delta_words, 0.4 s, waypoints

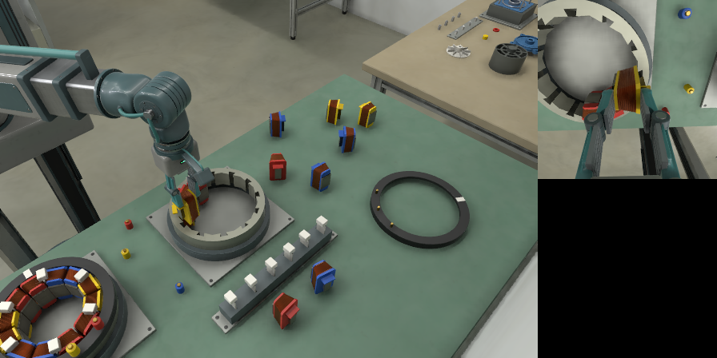R -176 616 544, 0 100 0, -73 -1 -69, 29. Base. Camera 767, -1 73 69, 100 1 0

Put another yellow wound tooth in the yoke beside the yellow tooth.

R left 2 down 24 near 1 cw 1 close 28 B500500500
